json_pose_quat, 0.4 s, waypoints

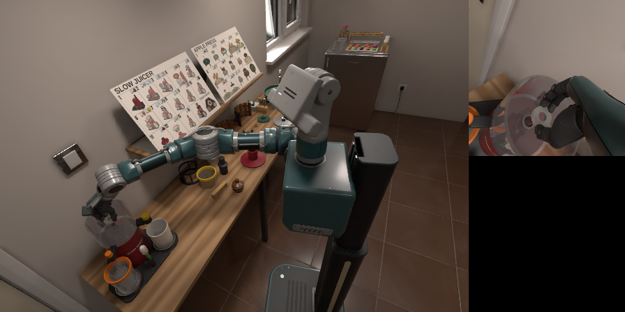R 720 140 1010, 0 0 -100, 100 0 0, 27, tips 15 25 124, 24 67 125, 6 66 125, -10 43 56, -22 41 51. Base. Camera 82 503 1661, 26 -73 -63, -96 -25 -12
{"arm": {"position": [0.720, 0.140, 1.010], "rotation": [0.002, 0.706, 0.709, 0.000], "gripper": 0.027, "thumb": [0.015, 0.025, 0.124], "index": [0.024, 0.067, 0.125], "middle": [0.006, 0.066, 0.125], "ring": [-0.010, 0.043, 0.056], "little": [-0.022, 0.041, 0.051]}, "base": [0.000, 0.000, 0.000]}

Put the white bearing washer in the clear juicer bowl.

{"arm": {"position": [0.720, 0.140, 1.007], "gripper": 0.012, "thumb": [0.016, 0.039, 0.121], "index": [0.023, 0.060, 0.124], "middle": [0.006, 0.061, 0.123], "ring": [-0.011, 0.042, 0.057], "little": [-0.021, 0.041, 0.052]}}
